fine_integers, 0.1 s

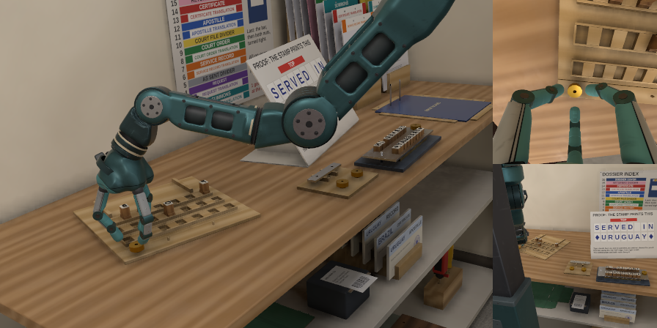R 555 301 48, 0 0 -100, -69 -72 0, 41, tips 0 -29 153, 24 14 152, -25 14 152. Base. Camera -237 947 519, 59 -74 -34, -80 -60 -8
55466,30083,4809,-29135,11740,-53,4075,0,-2891,15258,2446,1412,15228,-2499,1443,15230,0,0,0

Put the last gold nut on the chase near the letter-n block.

55524,30108,3326,-29125,11740,-55,4092,0,-2913,15265,2464,1449,15238,-2527,1428,15214,-4,0,0
